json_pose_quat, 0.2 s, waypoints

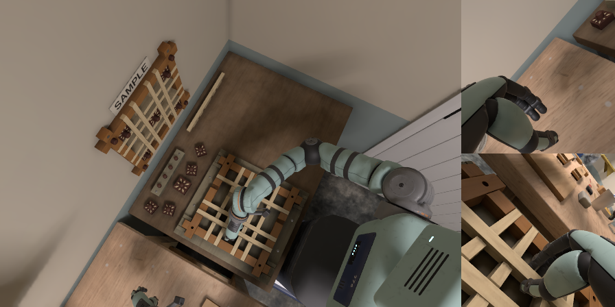R 406 61 43, 0 -2 -100, 0 100 -2, 11, tips 12 26 105, 18 50 106, 3 51 105. L 546 359 110, 0 0 -100, -100 0 0, 25, tips 12 -20 104, 18 -58 105, 4 -58 105. Base. Camera 410 89 1091, 13 -25 -96, -88 -48 0
{"right": {"position": [0.406, 0.061, 0.043], "rotation": [0.000, -0.001, -1.000, 0.010], "gripper": 0.011, "thumb": [0.012, 0.026, 0.105], "index": [0.018, 0.050, 0.106], "middle": [0.003, 0.051, 0.105]}, "left": {"position": [0.546, 0.359, 0.110], "rotation": [0.001, 0.707, -0.707, -0.001], "gripper": 0.025, "thumb": [0.012, -0.020, 0.104], "index": [0.018, -0.058, 0.105], "middle": [0.004, -0.058, 0.105]}, "base": [0.000, 0.000, 0.000]}

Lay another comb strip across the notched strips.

{"right": {"gripper": 0.000, "thumb": [0.013, 0.032, 0.104], "index": [0.018, 0.048, 0.105], "middle": [0.003, 0.049, 0.105]}, "left": {"rotation": [0.000, 0.707, -0.707, -0.001], "index": [0.017, -0.058, 0.105]}}
